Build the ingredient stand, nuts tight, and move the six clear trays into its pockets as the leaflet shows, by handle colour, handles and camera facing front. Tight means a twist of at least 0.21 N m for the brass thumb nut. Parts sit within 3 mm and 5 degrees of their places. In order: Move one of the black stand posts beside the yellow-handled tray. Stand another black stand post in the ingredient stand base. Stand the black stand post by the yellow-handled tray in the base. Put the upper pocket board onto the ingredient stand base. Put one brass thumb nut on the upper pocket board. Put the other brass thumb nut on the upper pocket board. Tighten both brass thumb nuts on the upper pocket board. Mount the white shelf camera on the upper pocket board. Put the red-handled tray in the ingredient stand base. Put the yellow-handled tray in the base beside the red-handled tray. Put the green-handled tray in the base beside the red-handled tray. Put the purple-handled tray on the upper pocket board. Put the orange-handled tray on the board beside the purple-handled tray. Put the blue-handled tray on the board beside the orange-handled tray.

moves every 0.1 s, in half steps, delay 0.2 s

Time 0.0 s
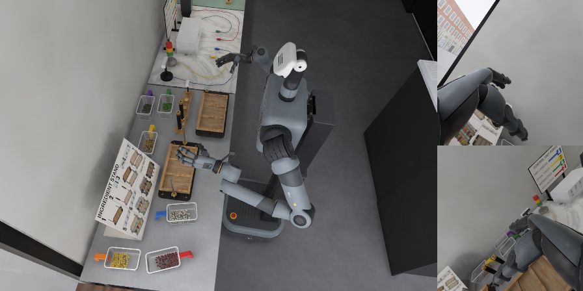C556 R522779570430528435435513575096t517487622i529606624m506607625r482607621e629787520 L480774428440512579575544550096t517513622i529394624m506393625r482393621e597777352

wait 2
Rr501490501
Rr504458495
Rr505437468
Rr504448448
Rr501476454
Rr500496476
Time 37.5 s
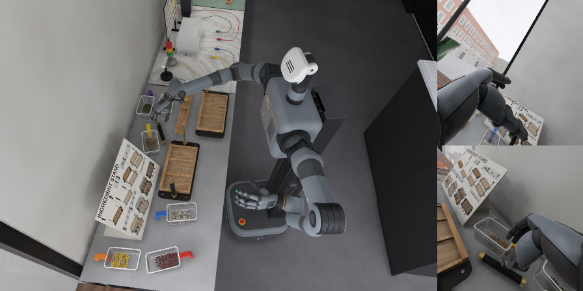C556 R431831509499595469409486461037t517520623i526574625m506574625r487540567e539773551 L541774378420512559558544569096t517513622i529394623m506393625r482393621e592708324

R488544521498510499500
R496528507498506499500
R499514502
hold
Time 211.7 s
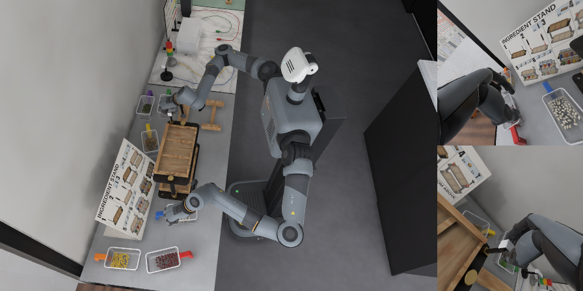C556 R449787490504595531401500512017t517528623i525561625m506562625r486543556e519744551 L467800355501600499598500521021t517479624i526428625m506456574r487460567e574752324

hold
R500504500
hold
R501502503
R503500502
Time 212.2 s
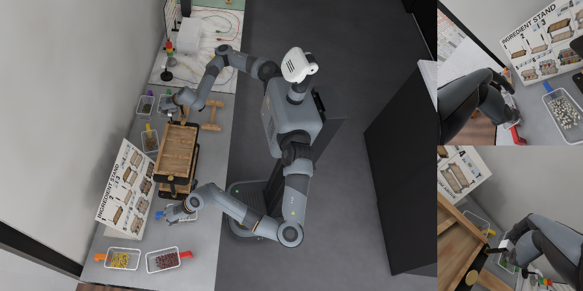C556 R449788490504595531401500512017t517528623i525561625m506562624r486543556e519744551 L467800355501600499598500521021t517479624i526428625m506456574r487460567e574752324

R503500502
R502498501
R502498501
R503500499
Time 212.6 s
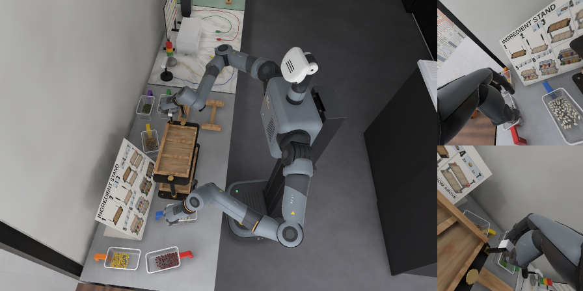C556 R450788490504595531401500512017t517528623i525561625m506562625r486543556e519744551 L467800355501600499598499521021t517479624i526428625m506456574r487460567e574752324

R501502498
hold
R500504500
hold
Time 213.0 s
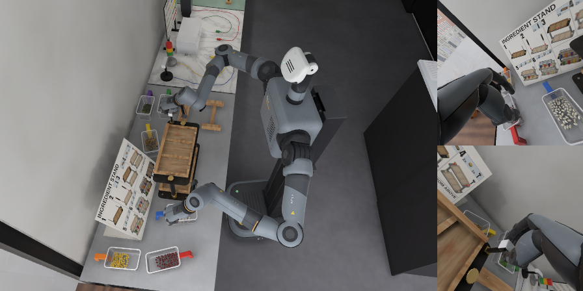C556 R450788490504595531401500513017t517528623i525562625m506562624r486543556e519744551 L467800355501600499598500521021t517479624i526428625m506456574r487460567e574752324

hold
R501502503
R502500501
R501500498
R499498497
R500496496
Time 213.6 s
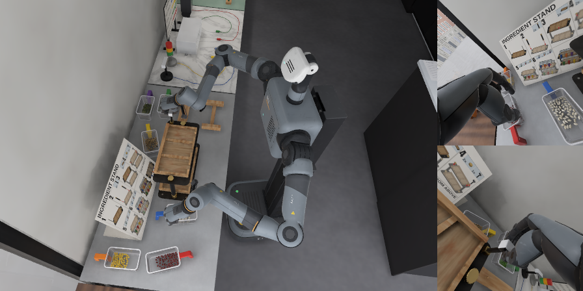C556 R450788490504595531401500512017t517528623i525562625m506562624r486543556e519744551 L467800355501600499598500521021t517479624i526428625m506456574r487460567e574752324

R502498497
R500502500
hold
R500502500
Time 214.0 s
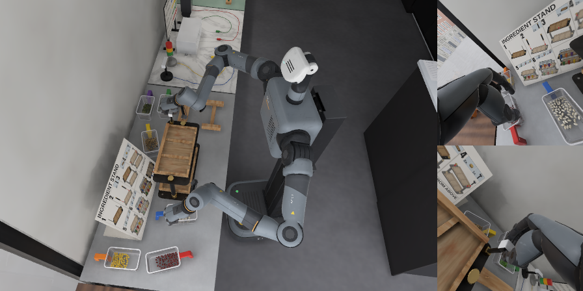C556 R450787489504595531401500512017t517528623i525562625m506561624r486543556e519744551 L467800355501600499598499521021t517479624i526428625m506456574r487460567e574752324

R502504501
hold
R500504500
R498502499
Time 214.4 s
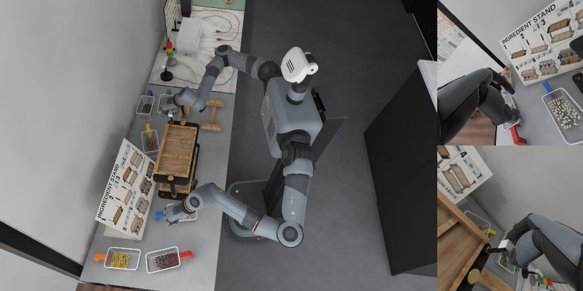C556 R450788489504595531401500512017t517528623i525561625m506561624r486543556e519744551 L467800355501600499598500521021t517479624i526428625m506456574r487460567e574752324

R498500499
hold
R497498501
R497496501
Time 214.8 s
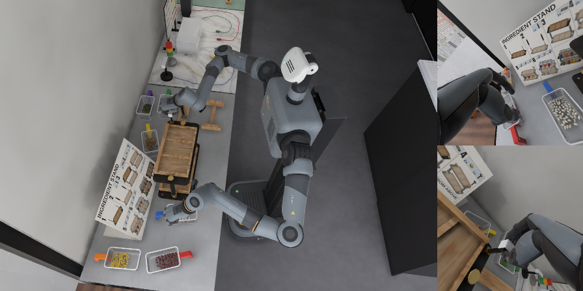C556 R450788489504595531401500512017t517528623i525561625m506561624r486543556e518745550 L467800355501600499598499521021t517479624i526428625m506456574r487460567e574752324

R498498499
R498496499
R496496500
R497498501
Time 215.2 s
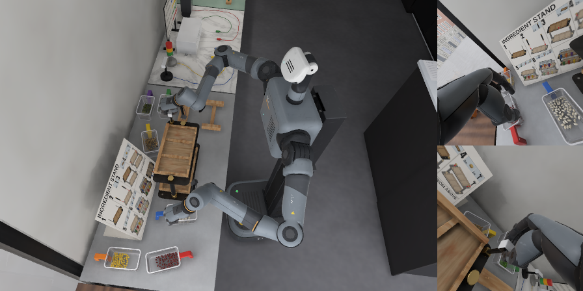C556 R450787489504595531401500512017t517528623i525561625m506561624r486543556e518744550 L467800356501600499598500521021t517479624i526428625m506456574r487460567e574752324

R500502500
R500504500
R500504500
R500504500
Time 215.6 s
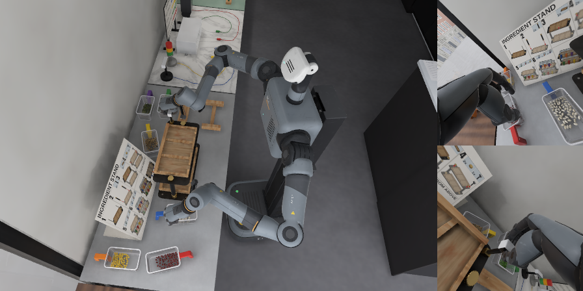C556 R449787489504595531401500512017t517528623i525561625m506561624r486543556e518745550 L467800355501600499598500521021t517479624i526428625m506456574r487460567e574752324

R500504500
R500504500
hold
R502502501
R498500503
hold
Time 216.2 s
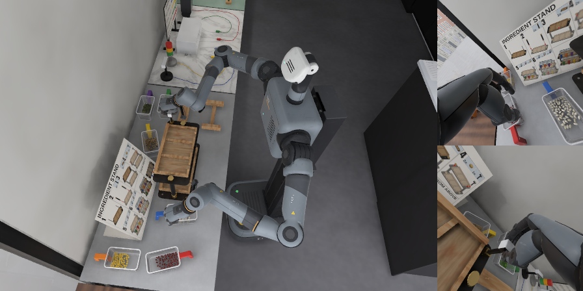C556 R449788489504595531401500512017t517528623i525561625m506561624r486543556e518745550 L467800355501600499598500521021t517479624i526428625m506456574r487460567e574752324

R496498502
hold
hold
R499500502
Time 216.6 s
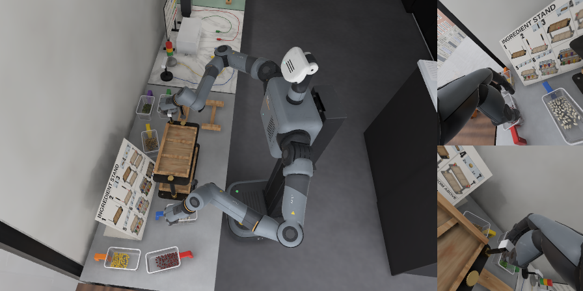C556 R449787489504595531401500512017t517528623i525561625m506562624r486543556e518745550 L467800355501600499598500521021t517479624i526428625m506456574r487460567e574752324

R499502502
R499504502
hold
R500504500t502519495i500490497
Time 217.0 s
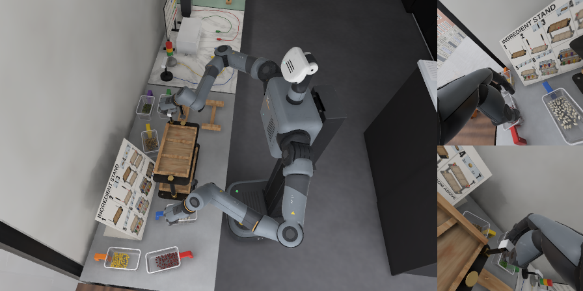C556 R449788489504595531401500512017t517528623i525561625m506562624r486543556e518745550 L467800355501600499598500521021t517479624i526428625m506456574r487460567e574752324

hold
R499502502
R501500503
R501500503
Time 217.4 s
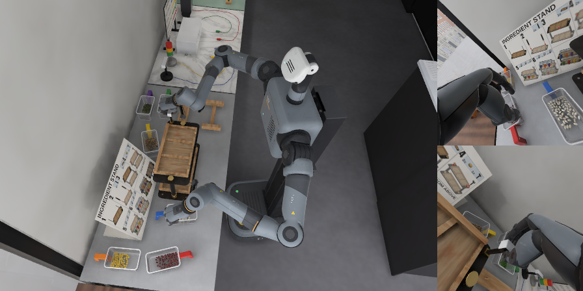C556 R449788489504595531401500512017t516528623i525561625m506562625r486543556e518745550 L467800355501600499598500521021t517479624i526428625m506456574r487460567e574752324

R500498504
R500498504
R502500501
R500502500
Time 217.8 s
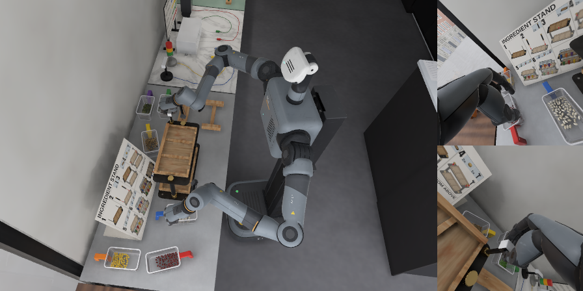C556 R449787490504595531401500513017t516529624i525561625m506562625r486543556e519744551 L467800355501600499598499521021t517479624i526428625m506456574r487460567e574752324

R500504500
R500504500
hold
hold
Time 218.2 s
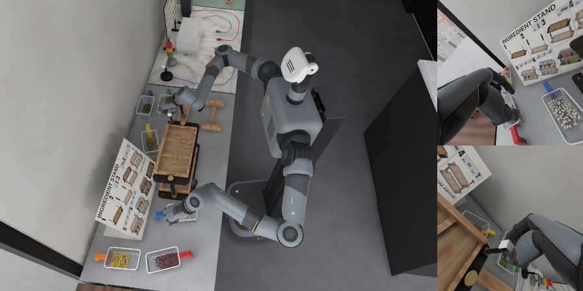C556 R449788490504595531401500512017t516529624i525561625m506562625r486543556e519745551 L467800355501600499598500521021t517479624i526428625m506456574r487460567e574752324

R501502503
R502500504
hold
R501498503
R502498501
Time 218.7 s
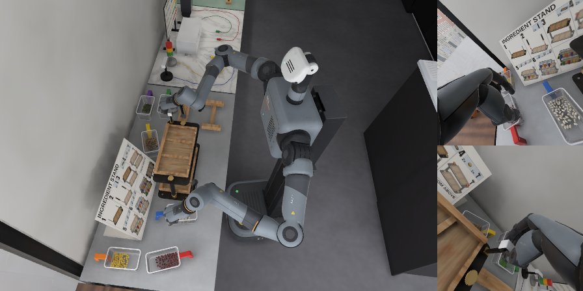C556 R449787490504595531401500512017t516529624i525561625m506562625r486543556e519744551 L467800355501600499598500521021t517479624i526428625m506456574r487460567e574752324

R503500499
R502502501
R502504501
R500504500t504519494m500490495
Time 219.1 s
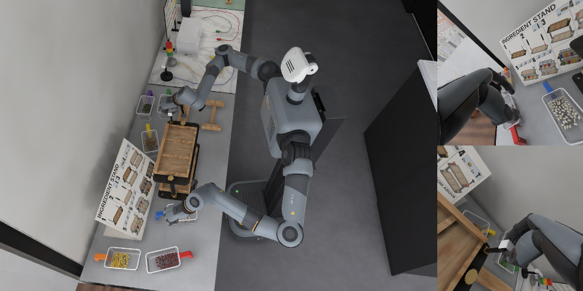C556 R450787490504595531401500512017t516529624i525561625m506562625r486543556e519744551 L467800355501600499598499521021t517479624i526428625m506456574r487460567e574752324

hold
hold
R503502502
R503500502
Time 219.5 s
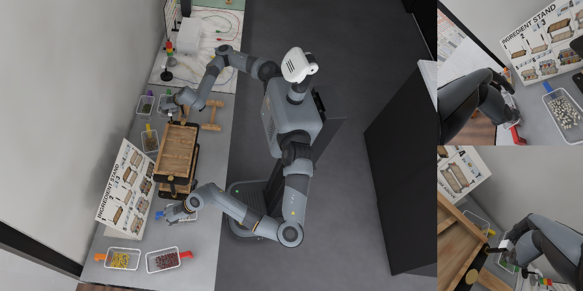C556 R450788490504595531401500512017t517529624i525561625m506562624r486543556e519745551 L467800355501600499598500521021t517479624i526428625m506456574r487460567e574752324

hold
R500498500
R503498499
R501500498
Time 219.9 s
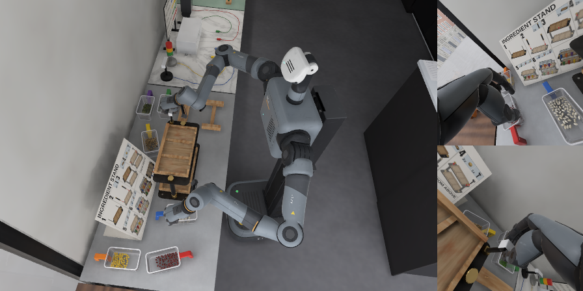C556 R450787490504595531401500512017t518528624i525562625m506561624r486543556e519744551 L467800355501600499598499521021t517479624i526428625m506456574r487460567e574752324

R500502500
R500504500t501519495
hold
R502504501
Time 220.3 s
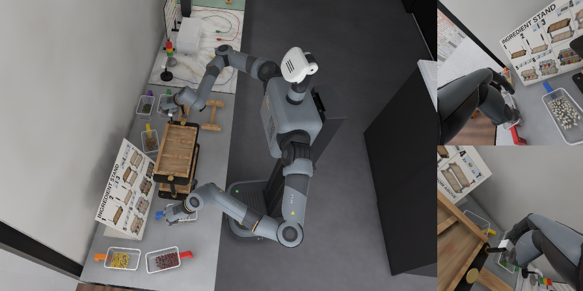C556 R450787490504595531401500512017t518528624i525562625m506561624r486543556e519745551 L467800355501600499598500521021t517479624i526428625m506456574r487460567e574752324

hold
R502500501
hold
R501500498
R502498497
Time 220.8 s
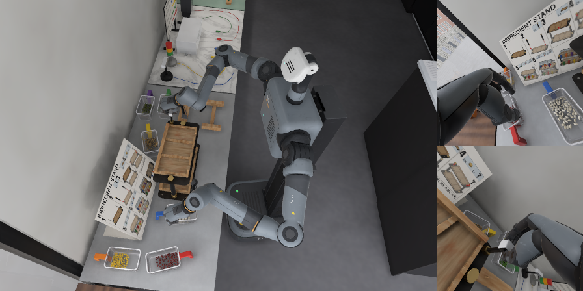C556 R451787490504595531401500512017t517528624i525561625m506561624r486543556e519745551 L467800355501600499598500521021t517479624i526428625m506456574r487460567e574752324

hold
R500500500
hold
R500502500
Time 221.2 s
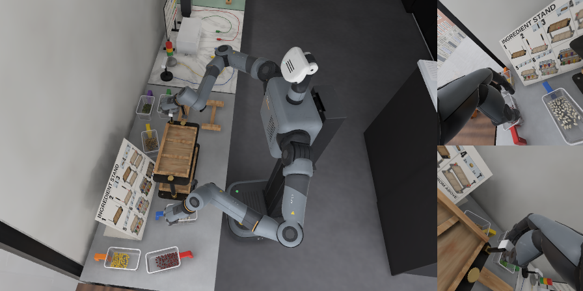C556 R451787489504595531401500512017t517528624i525561625m506561624r486543556e519745551 L467800355501600499598499521021t517479624i526428625m506456574r487460567e574752324

R500504500
hold
R502506501
R502504501
R500500500
R498500499
hold
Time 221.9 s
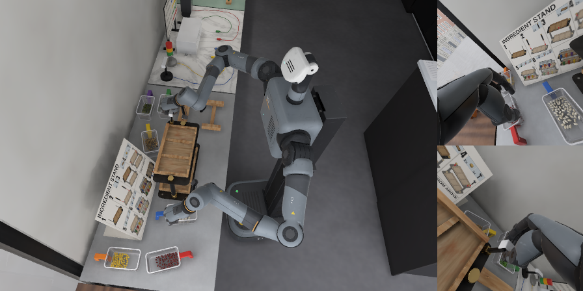C556 R451788489504595531401500512017t517528624i525561625m506561624r486543556e519745551 L467800355501600499598500521021t517479624i526428625m506456574r487460567e574752324

R499498497
hold
R498496499
R498496499t503519494m500492496
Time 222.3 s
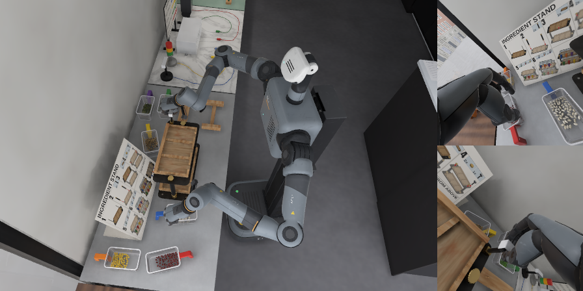C556 R450787488504595531401500512017t517528624i525561625m506561624r486543556e518745550 L467800355501600499598500521021t517479624i526428625m506456574r487460567e574752324

R498498499
R498502499
hold
R500502500
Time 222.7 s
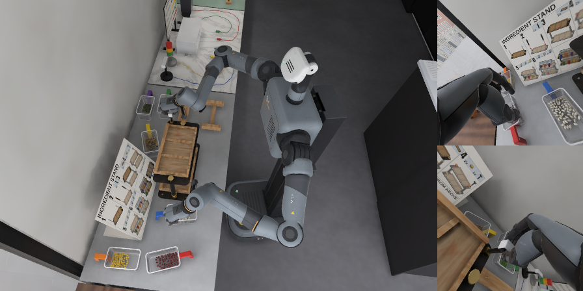C556 R450787488504595531401500512017t517528624i525562625m506562624r486543556e518745550 L467800356501600499598500521021t517479624i526428625m506456574r487460567e574752324

R500504500
R500504500
R502504501
hold
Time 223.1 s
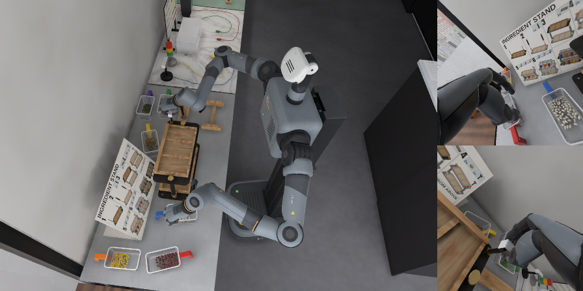C556 R450788488504595531401500512017t517528624i525562625m506562624r486543556e518745550 L467800355501600499598500521021t517479624i526428625m506456574r487460567e574752324

R499502502
R497500501
R496500500
R496498500
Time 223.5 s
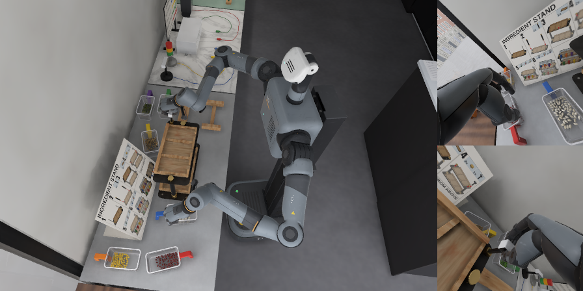C556 R450788488504595531401500512017t517528624i525562625m506562624r486543556e518745550 L467800355501600499598500521021t517479624i526428625m506456574r487460567e574752324

R497498501
hold
R500502500
hold
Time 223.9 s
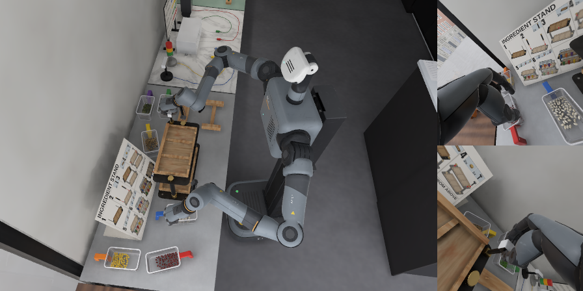C556 R449788488504595531401500512017t517529624i525562625m506562624r486543556e518745550 L467800356501600499598500521021t517479624i526428625m506456574r487460567e574752324

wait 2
R500496500
R500492500
R500488500
R500486500
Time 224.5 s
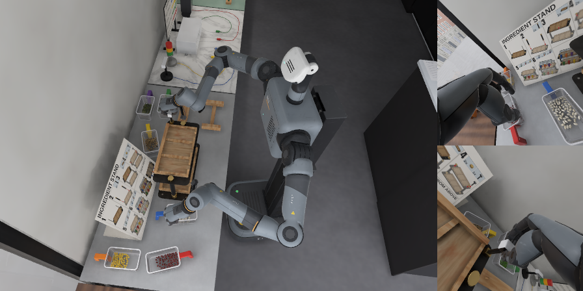C556 R449787488504595531401500512017t517529624i525562625m506562624r486543556e518745550 L467800355501600499598500521021t517479624i526428625m506456574r487460567e574752324

R500486500
R500488500
R499488502
R499488502
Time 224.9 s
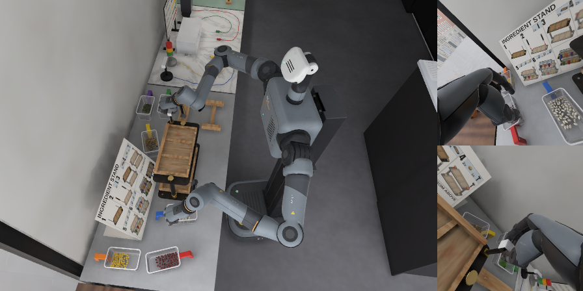C556 R449784488504595531401500512017t517529624i525562625m506562624r486543556e518744550 L467800355501600499598500521021t517479624i526428625m506456574r487460567e574752324

R500488500
R500488500
R500492500
R500500500
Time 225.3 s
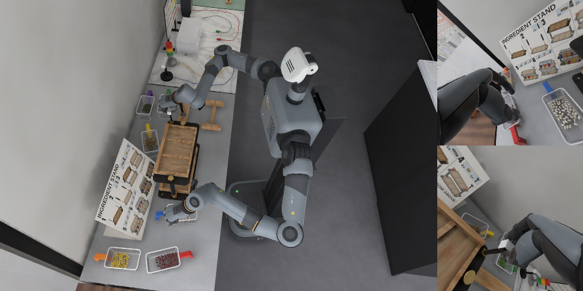C556 R449782488504595531401500512017t517529624i525562625m506562624r486543556e517743550 L467800356501600499598500521021t517479624i526428625m506456574r487460567e574752324

R500506500
R500510500
R500512500
R500500500
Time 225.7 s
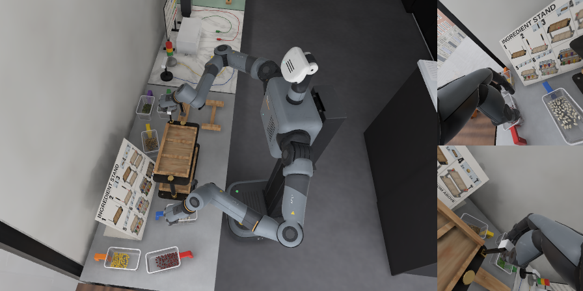C556 R449782488504595531401500512017t517529624i525562625m506562624r486543556e518744550 L467800355501600499598500521021t517479624i526428625m506456574r487460567e574752324

hold
R499500502t501519494m500492497
hold
hold
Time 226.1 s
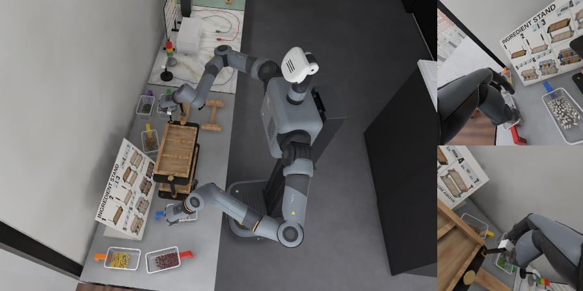C556 R449782488504595531401500512017t517529624i525562625m506562624r486543556e517744550 L467800355501600499598499521021t517479624i526428625m506456574r487460567e574752324

hold
R502494501
R500488500
R500490500501502503500
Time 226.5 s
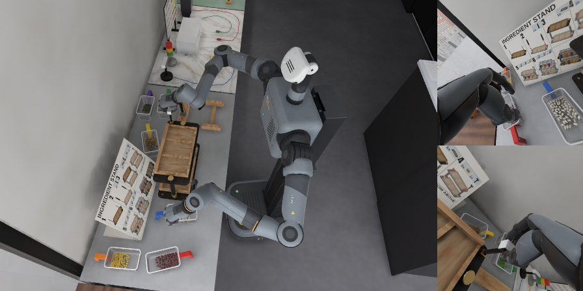C556 R449782488504595531401500512017t516529624i525562625m506562624r486543556e518744550 L467800355501600499598500521021t517479624i526428625m506456574r487460567e574752324

R501494498501504503500
hold
R501498498
hold
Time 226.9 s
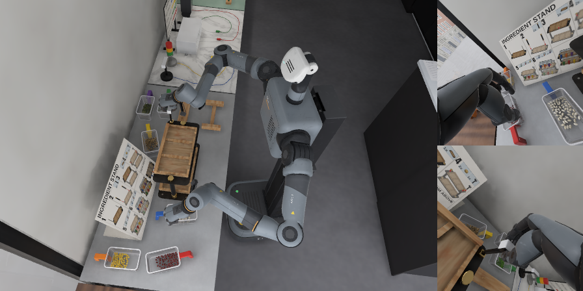C556 R449780488503595531401499514017t516529624i525562625m506562624r486543556e517743549 L467800356501600499598500521021t517479624i526428625m506456574r487460567e574752324

hold
R501500503498500499500
R500500504495500497500
R499500506495498497500
R501500507495498497500
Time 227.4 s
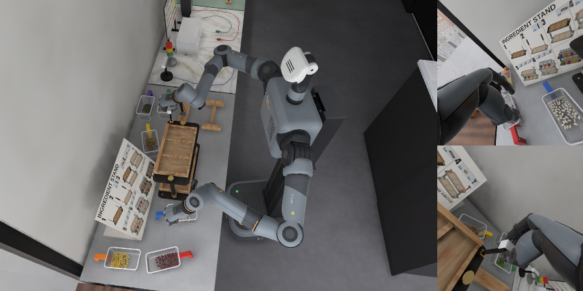C556 R450780488504595530401500514017t516529624i525562625m506562624r486543556e518743550 L467800355501600499598499521021t517479624i526428625m506456574r487460567e574752324

hold
hold
hold
R500502500
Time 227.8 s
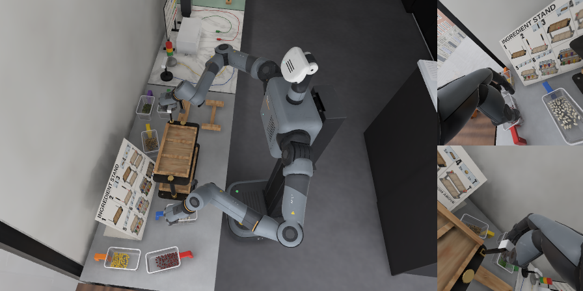C556 R450780489505596528401502513017t516529624i525562625m506562624r486543556e519743551 L467800356501600499598500521021t517479624i526428625m506456574r487460567e574752324

R500506500
R500510500
R501510498t503519494
R501510498
R500510500
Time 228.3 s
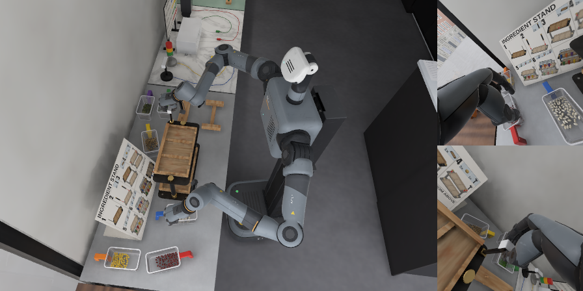C556 R450782489506596528401502513017t516529624i525562625m506562624r486543556e519744551 L467800356501600499598500521021t517479624i526428625m506456574r487460567e574752324

R500510500
R500512500
R502512501
R502510501
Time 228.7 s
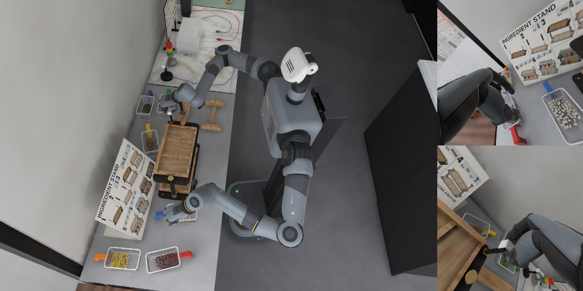C556 R449785489505596528401502513017t517529624i525562625m506562624r486543556e519745551 L467800355501600499598500521021t517479624i526428625m506456574r487460567e574752324

R500510500
R500512500
R500510500
hold
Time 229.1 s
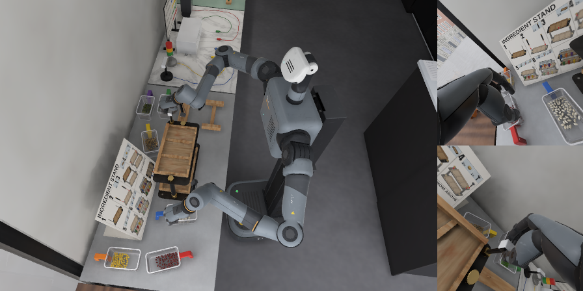C556 R450787489505596528401502513017t517529624i525562625m506562624r486543556e519746551 L467800356501600499598500521021t517479624i526428625m506456574r487460567e574752324

hold
Rt502515496i500491497m500494498
Rt501506499i500497499m500497499
Rt500499500i500501500m500501500
Rt500499500i500501500m500501500
Rt500499500i500502500m500502500
Rt500498500i500502500m500502500
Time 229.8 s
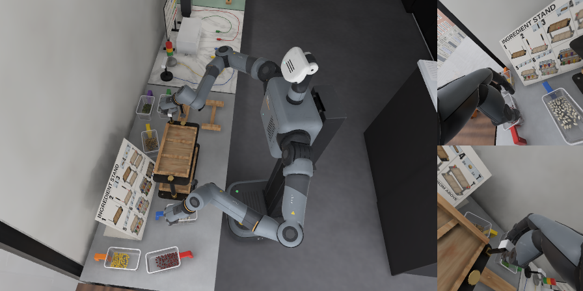C556 R450788489505596528401502513020t517527624i525563625m506563624r486543556e519746551 L467800355501600499598500521021t517479624i526428625m506456574r487460567e574752324

Rt500495500i501506500m500506500r500500501
Rt500490500i501511500m500511500r500499505
Ri501511500m500511500r500497507
Rr500498507
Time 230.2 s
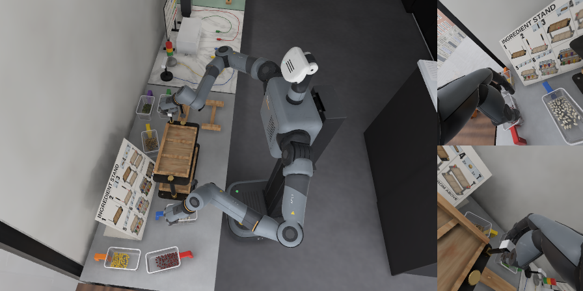C556 R450788489505596528401502513031t516522624i526569625m506569624r486543558e519746551 L467800356501600499598499521021t517479624i526428625m506456574r487460567e574752324

Rr500499505
Rr500500503
Rr500500502
hold
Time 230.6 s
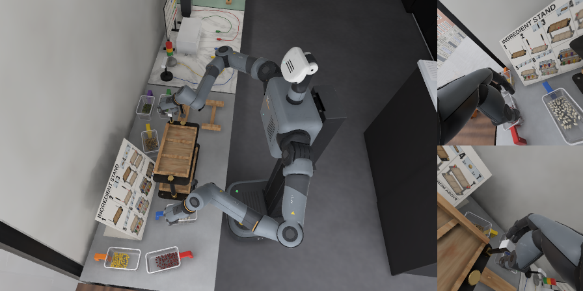C556 R450788489505596528401502513044t516516624i526577625m506577624r487540565e519746551 L467800355501600499598500521021t517479624i526428625m506456574r487460567e574752324

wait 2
Lt500501500i500499500m500500501
Lt500506501i501492501m500499508r500501503
Lt500517502i502483502m500494527r501503519
Lt500527500i503473500m500468545r499481545
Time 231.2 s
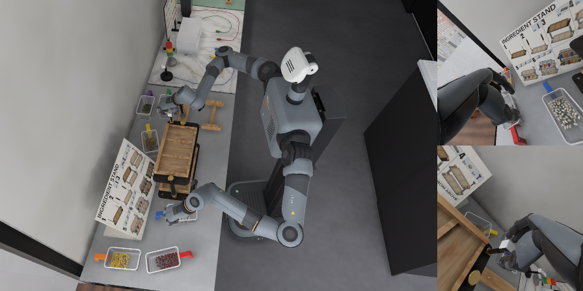C556 R450788489505596528401502513044t516516624i526577625m506577624r487541566e519746551 L467800355501600499598500521026t517482624i526423626m506456580r487461569e574752324

Lt500527497i502475497m500446540r496448551
Li502484496m500450521r495434533
Lm500470504r496451509
Lm500484500
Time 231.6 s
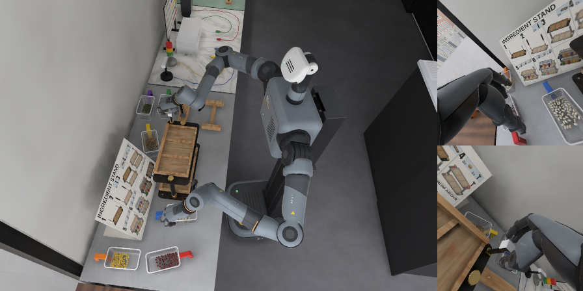C556 R450788489505596528401502513044t516516624i526577625m506577624r487541566e519746551 L467800355501600499598499521089t517510623i529398625m506409625r484417623e574752324

Lm500491500r499492498
R500498500 Lt500492502i500501500m500505500r500501499
R500488500 L503506495500504500500t500486502i499506500m500511500r501508500
R499476497 L509514489498510499500t500484501i499510500m500512500r501512500
